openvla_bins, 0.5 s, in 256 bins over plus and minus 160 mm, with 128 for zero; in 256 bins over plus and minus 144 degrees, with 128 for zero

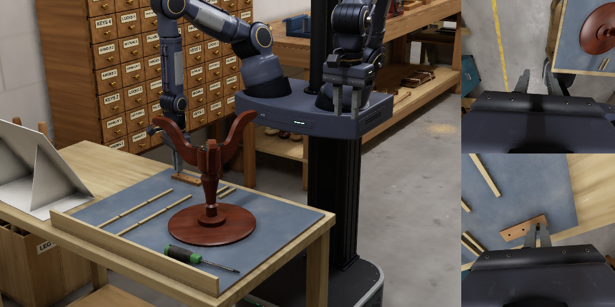R -174 44 2058, 4 93 37, -56 -29 78, 8. L 279 -99 1496, 3 93 37, -78 -21 59, 34. Base. Camera 848, -3 -93 -37

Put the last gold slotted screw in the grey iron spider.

126 48 96 127 99 116 0 128 128 128 128 128 128 79 128 128 128
